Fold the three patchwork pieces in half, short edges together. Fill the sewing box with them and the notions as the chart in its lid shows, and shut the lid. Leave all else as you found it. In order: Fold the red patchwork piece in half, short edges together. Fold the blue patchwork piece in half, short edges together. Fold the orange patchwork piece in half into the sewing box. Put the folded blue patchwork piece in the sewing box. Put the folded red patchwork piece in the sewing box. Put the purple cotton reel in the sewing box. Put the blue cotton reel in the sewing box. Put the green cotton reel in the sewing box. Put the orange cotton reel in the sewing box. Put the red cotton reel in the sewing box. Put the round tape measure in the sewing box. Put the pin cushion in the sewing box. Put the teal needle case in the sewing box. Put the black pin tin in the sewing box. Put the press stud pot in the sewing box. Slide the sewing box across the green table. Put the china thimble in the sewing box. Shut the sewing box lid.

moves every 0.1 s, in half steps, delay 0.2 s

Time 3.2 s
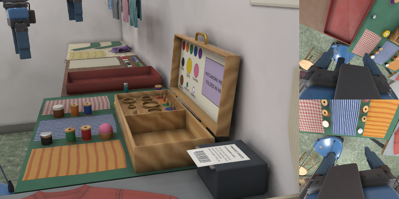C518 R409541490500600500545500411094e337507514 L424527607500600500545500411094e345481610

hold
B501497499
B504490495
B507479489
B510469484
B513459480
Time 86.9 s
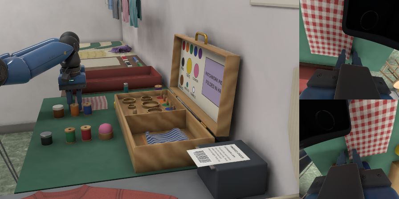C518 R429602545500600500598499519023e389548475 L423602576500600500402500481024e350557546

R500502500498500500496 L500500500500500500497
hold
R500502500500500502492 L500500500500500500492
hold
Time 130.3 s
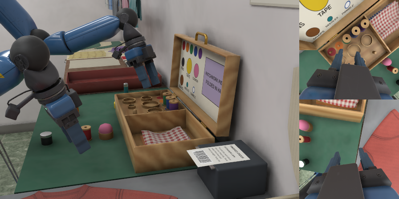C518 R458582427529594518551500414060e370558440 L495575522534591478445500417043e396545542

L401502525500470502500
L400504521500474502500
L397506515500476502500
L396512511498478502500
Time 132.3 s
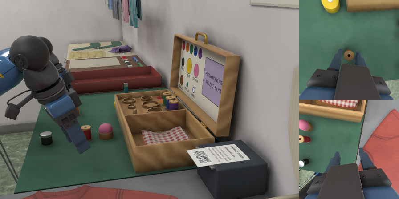C518 R458582427529594518551500414060e370558440 L432596531541591497493500400043e332556550

L500500500500500500460
L500500500500500500460
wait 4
L500498500500500500471
hold
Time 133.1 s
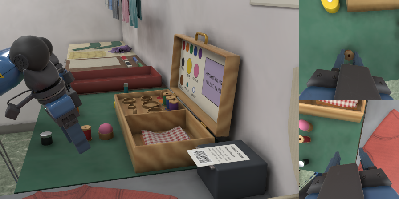C518 R458582427529594518551500414060e370558440 L432596531541591497493500400029e332556550

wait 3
L500480500
L498458500
L498448500
L504446499
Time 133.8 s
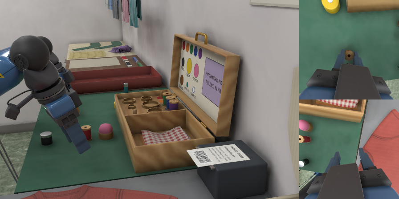C518 R458582427529594518551500414060e370558440 L432593531541591497493500400029e332556550

L528440497500506500500
L554436495500514500500
L574446494500520500500
L588460491500522500500
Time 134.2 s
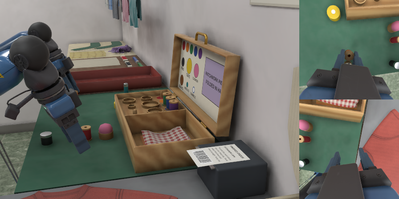C518 R458582427530594518551500414060e370558440 L436580531541591495489500401029e343557547

L596476492500524500500
L598488492500524500500
L600494491500524500500
L600494491502524498500
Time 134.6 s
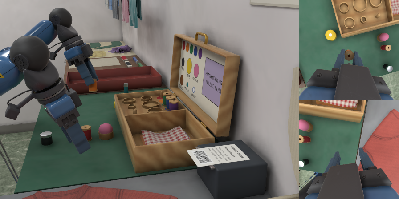C518 R458582427529594518551500414060e370558440 L456573529539591489472500404029e366556544

L600496491500524498500
L598496492500524500500
L598496492500524498500
L598498492500524498500
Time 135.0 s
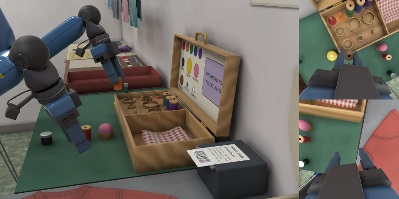C518 R458582427529594518551500414060e370558440 L478572527536592482455500411029e387549543

L588500493500522498500
L578502495500520498500
L564508495500518498500
L552512497500514500500
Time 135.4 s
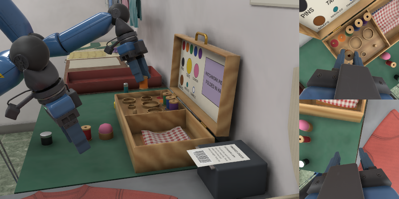C518 R458582427529594518551500414060e370558440 L498571525532591475440500420029e405539543

L542518499500510500500
L535520500502508498500
L518514499502506498500
L504504499500502500500
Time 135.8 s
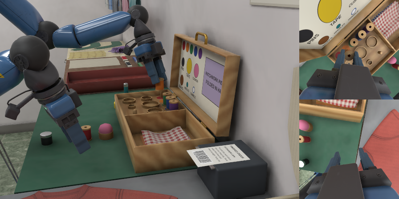C518 R458582427529594518551500414060e370558440 L510574525529591472432500427029e414531544

hold
hold
L500500500
L502502500
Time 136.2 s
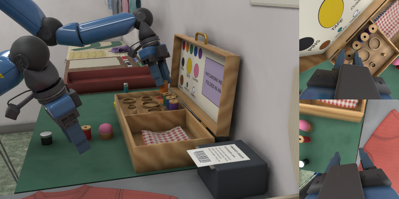C518 R458582427529594518551500414060e370558440 L511576525529591472430500428029e415530544

L502504500
L500506500
L498512500
L498518500
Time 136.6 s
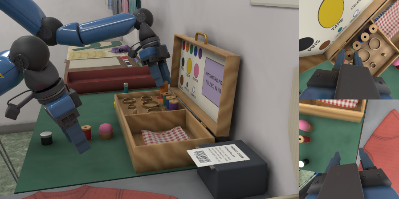C518 R458582427529594518551500414060e370558440 L512576525529591472430500428029e415530544

L500518500
L500516500
L500514498
L500514498
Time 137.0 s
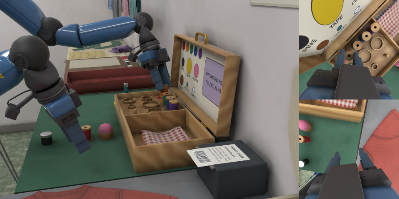C518 R458582427529594518551500414060e370558440 L512580525529591472430500428029e415530544

L500512500
L498510500
hold
hold
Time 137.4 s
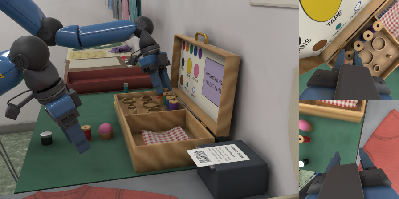C518 R458582427529594518551500414060e370558440 L512583525529591472430500428029e414530544

L500500500
hold
L500500500500500500510
hold
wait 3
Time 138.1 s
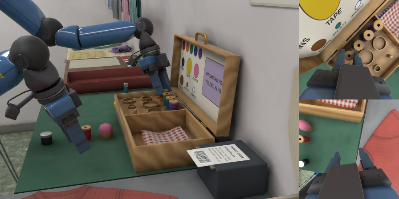C518 R458582427529594518551500414060e370558440 L511583525529591472430500428029e414530544

hold
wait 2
L497478505
L491460506
L479462493500496500500
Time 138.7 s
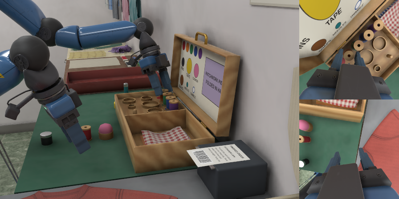C518 R458582427529594518551500414060e370558440 L511583525529591472430500428039e414531544

L465474475500490500503
L450484454500482500500
L439490437500476500504
L434496430500472500500
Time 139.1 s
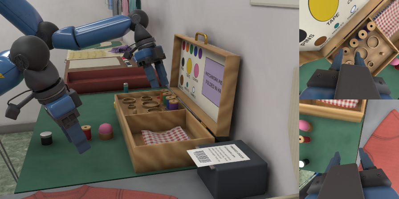C518 R458582427529594518551500414060e370558440 L506576522531591473435500424039e407537541

L434498430500472500500
L432498432500472502500
L432498434500472502500
L428500435500474500500
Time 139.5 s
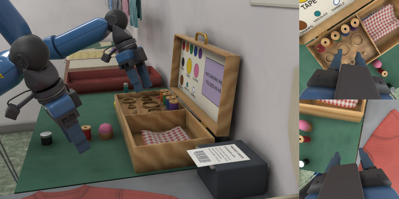C518 R458582427529594518551500414060e370558440 L491575507536591481452501412043e394545534

L425502439500474500500
L422508444498476500500
L418516449498478500500
L419522451500478500500
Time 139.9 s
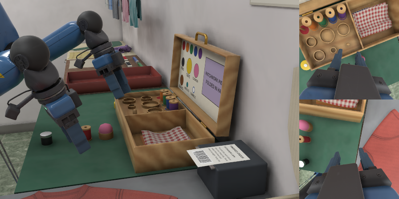C518 R458582427529594518551500414060e370558440 L475575493539591489471501404043e382550530

L421528454500478502500
L428538459500480502500
L440544465500484500500
L466540479
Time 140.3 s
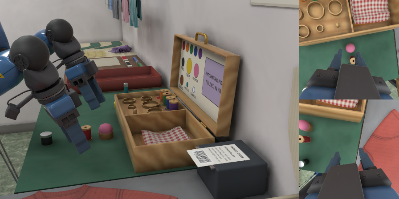C518 R458582427529594518551500414060e370558440 L457580482541591495488500401043e371553529

L491534493
L500532500
L502532502
L504532501
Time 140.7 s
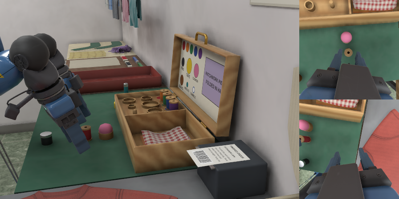C518 R458582427529594518551500414060e370558440 L451589478541591497493501400043e368554530

L504530501
L502518500
hold
L500500500
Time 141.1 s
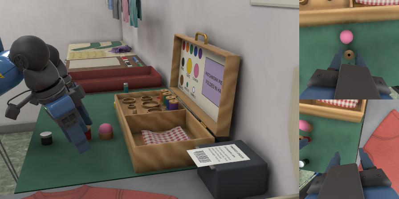C518 R458582427529594518551500414060e370558440 L452596479541591497493500400043e367554531

hold
L500500500500500500460
L500500500500500500460
L500498500500500500460
L500498500500500500466
hold
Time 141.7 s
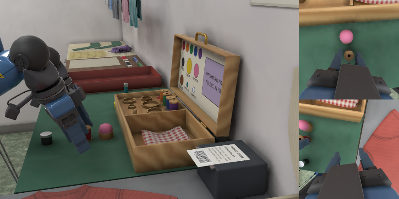C518 R458582427529594518551500414060e370558440 L452596479541591497493500400030e367554531

hold
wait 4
L500478500
L498456500
L500448498
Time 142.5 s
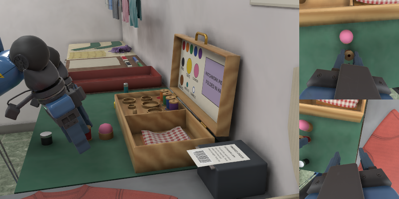C518 R458582427529594518551500414060e370558440 L452594479541591497492500400029e368554531

L504446501
L523440518500506500500
L545436539500514500500
L560446555500518500500
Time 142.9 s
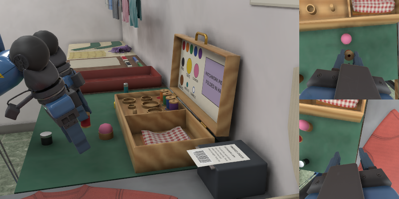C518 R458582427529594518551500414060e370558440 L454582480541591496491500400029e370554529

L567462564500520500500
L566478570500522500500
L565488574502524500500
L564494579502524500500
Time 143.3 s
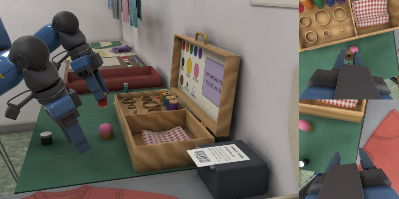C518 R458582427529594518551500414060e370558440 L468573494539591490475500403029e379551532

L562494581500524500500
L560496581500524498500
L560498581500524498500
L562496579500524500500
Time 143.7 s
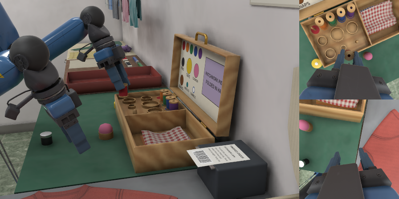C518 R458582427529594518551500414060e370558440 L482572511537591483457500410029e388549537

L565496574502524500500
L565498562502522500500
L561502549500520500500
L555506537500518498500
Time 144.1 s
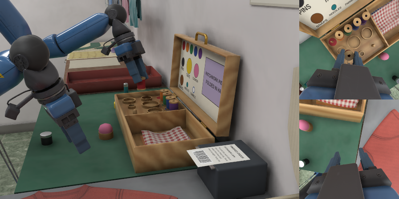C518 R458582427529594518551500414060e370558440 L496572527533592476442500419029e400542544

L545510527500514498500
L540516520500512500500
L535518514502510500500
L519510507
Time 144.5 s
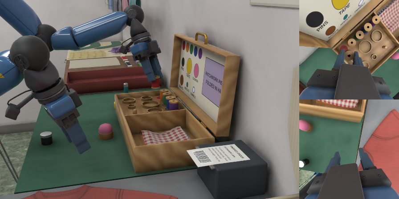C518 R458582427529594518551500414060e370558440 L507574534530591472432500427029e411534548

L506502501
hold
hold
hold
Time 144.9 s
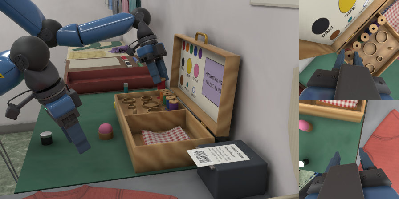C518 R458582427529594518551500414060e370558440 L510576535529591472431500428029e413532548

L500502500
L500504500
L500506500
L500512498
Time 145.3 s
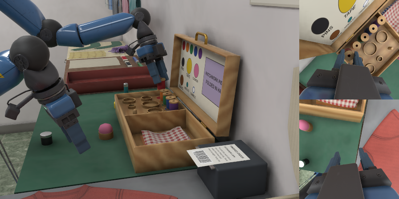C518 R458582427529594518551500414060e370558440 L510576535529591472431500428029e413532548

L500516498
L498518500
L498516500
L500514500
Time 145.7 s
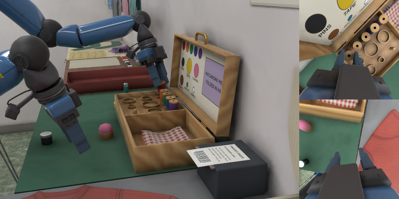C518 R458582427529594518551500414060e370558440 L510579535529591472431500428029e413532548

L500514500
L500512500
L500508500
L498504500
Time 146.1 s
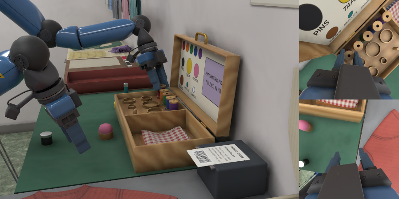C518 R458582427529594518551500414060e370558440 L510583535529591472431500428029e412532548

L498502500
hold
hold
L500500500498500500510
L500500500498500500508
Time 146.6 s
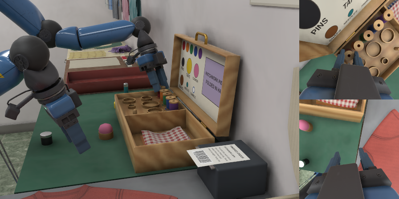C518 R458582427529594518551500414060e370558440 L509583535530591472431501428029e412532548

hold
hold
hold
hold
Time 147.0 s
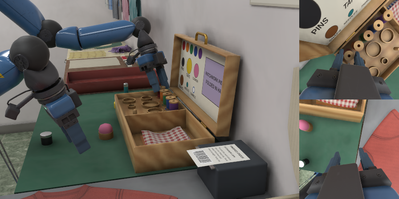C518 R458582427529594518551500414060e370558440 L509583535529591471431500428039e412532548

hold
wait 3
L496478501
L490460504502500500504
L479464510502500502500
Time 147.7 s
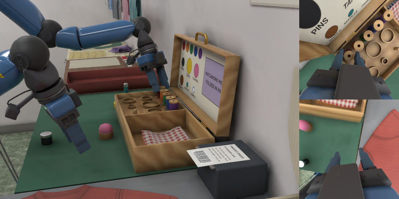C518 R458582427529594518551500414060e370558440 L509582535529591471431500428037e412532548

L464478516503498504520
L442488528505494507500
L421496535510492511512
L411502539512490512500
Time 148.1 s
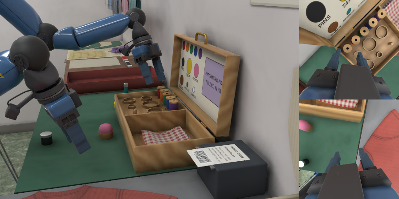C518 R458582427529594518551500414060e370558440 L501576539527593475432500427057e407537549

L409506537511488514500
L412516533511486516500
L417532528511486514500
L434546519508490511500
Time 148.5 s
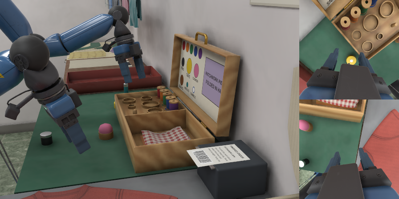C518 R458582427529594518551500414060e370558440 L482577547520597485439500421064e394546549

L454552514506494509500
L475550508503496506500
L492546501
L500540498
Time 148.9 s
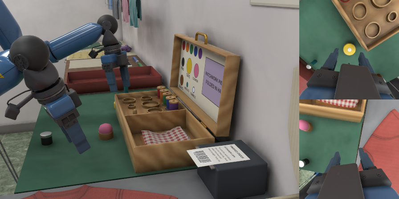C518 R458582427529594518551500414060e370558440 L471588550515598490444500417064e385550549

L500538498
L499538496
L501536494
L499522496
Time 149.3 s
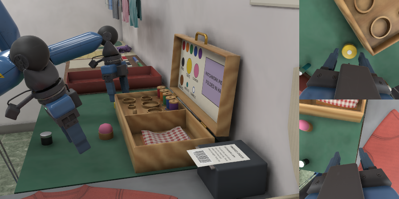C518 R458582427529594518551500414060e370558440 L471597549514598490444500417064e384551549

hold
hold
hold
L500498500500500500460
L500500500500500500460
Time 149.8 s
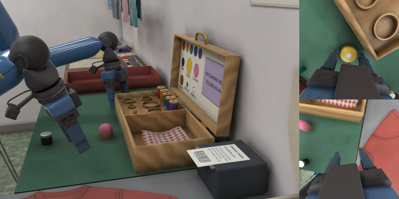C518 R458582427529594518551500414060e370558440 L471600549514598490444500417064e383551548

L500500500500500500460
hold
L500498500
L500498500500500500460
L500500500500500500490
L500500500500500500490
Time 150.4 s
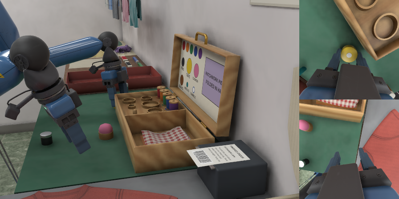C518 R458582427529594518551500414060e370558440 L471600549514598490444500417049e383551548

L500498500500500500490
hold
hold
L500500500
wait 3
L500480502
L498462502
L498448500
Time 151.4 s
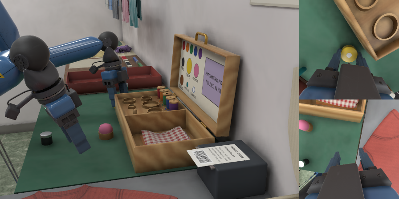C518 R458582427529594518551500414060e370558440 L471598549514598490444500417049e383551548

L500442498
L511430492
L525426480
L541448457500494500500
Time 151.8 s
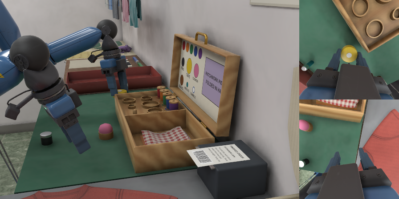C518 R458582427529594518551500414060e370558440 L472585548515598490444500417049e386550548

L552474435500486500500
L554488424500478500500
L552494420500472500500
L548496423500468498500
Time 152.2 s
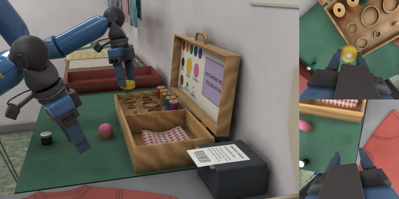C518 R458582427529594518551500414060e370558440 L482578536515599492453500412049e397544544

L545498430500466498500
L541500442500470498500
L535504456500474498500
L529510467498478500500
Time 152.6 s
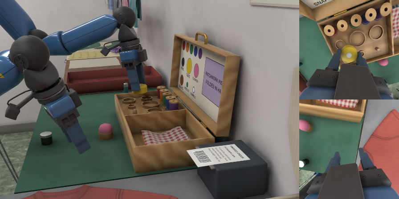C518 R458582427529594518551500414060e370558440 L492577520517599496475501403049e406537536

L524516476498482500500
L520524485500486498500
L512526490500488498500
L507516495500492500500
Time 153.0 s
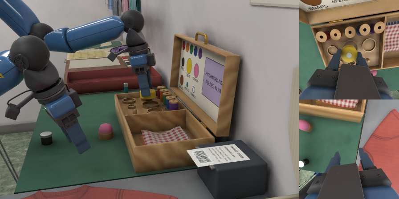C518 R458582427529594518551500414060e370558440 L498581515517599498489500401049e410533533

hold
hold
hold
L500500500
hold
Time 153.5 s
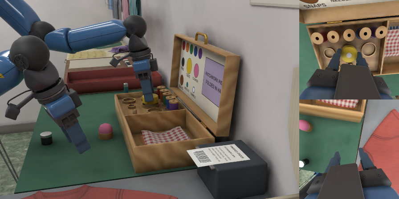C518 R458582427529594518551500414060e370558440 L499584514517599499493500400049e411532532

L502502502
L500504502
L500506500
L500508500
L500506500
L500506500
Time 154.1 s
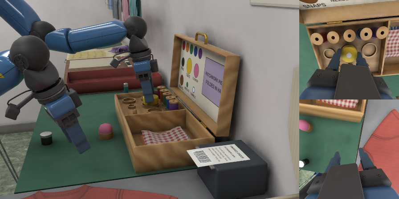C518 R458582427529594518551500414060e370558440 L499585514517599499493500400049e411532532

L498506500
L498506500
L500506500
L500506500
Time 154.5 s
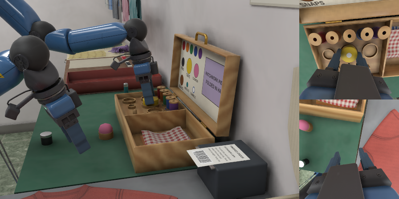C518 R458582427529594518551500414060e370558440 L499586514517599499493500400049e411532532

hold
hold
L500500500500500500511
hold
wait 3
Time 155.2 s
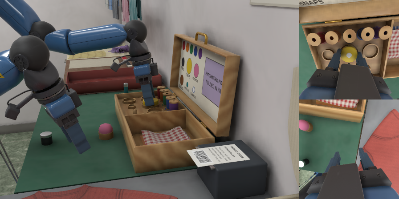C518 R458582427529594518551500414060e370558440 L499587514517598499493500400049e411532532

L500500500
hold
hold
R500500502 L496466499
R501500508 L494438501500500500497
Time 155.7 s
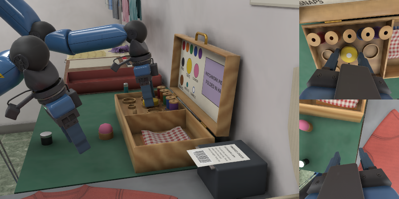C518 R458582427529594518551500414060e370558440 L499587514517598499493500400060e411532532

R504500524498502500500 L487444516500500498500
R507498539498506502500 L480464538500498498500
R508498560499510504500 L474480565499496496500
R510500571499514504497 L470490586501494494500
